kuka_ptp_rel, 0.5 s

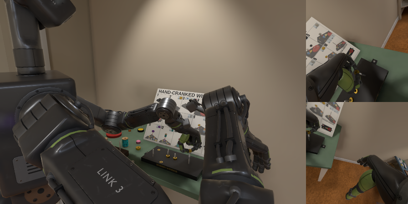R joints 40 76 -29 125 64 -79 42, 433 -332 967, -1 0 -100, 100 1 -1, 96, tips 15 -12 123, 21 106 124, 4 106 125, -13 107 122, -28 104 102. L joints 54 2 -58 89 18 -94 53, 525 -59 870, 0 1 -100, -99 11 0, 4, tips 17 -33 107, 18 -59 108, 7 -44 65, -10 -42 57, -22 -41 52. Torso joints 380. Base. Camera 17 -589 1264, 52 82 -24, 85 -53 -1

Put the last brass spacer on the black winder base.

L: PTP_REL {A1 -0.22, A2 -0.53, A3 -1.44, A4 -1.25, A5 -1.32, A6 0.02, A7 -0.12}
L: GRIP(0.0)
